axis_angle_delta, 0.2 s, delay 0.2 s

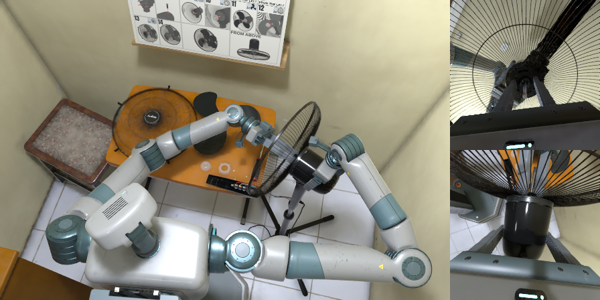R 382 -476 983, 11 14 -98, 82 -57 1, 108. L 437 -396 988, -57 -82 -2, 59 -39 -70, 46. Base. Camera -163 -246 2259, 43 6 -90, 8 -100 -3

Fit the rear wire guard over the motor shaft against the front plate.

right position: 0.0 0.0 0.0; rotation: 0.84 -0.43 0.35 1.0; gripper: 9.8
left position: 2.6 3.9 0.1; rotation: -0.25 -0.15 0.96 0.2
base: 0.0 0.0 0.0
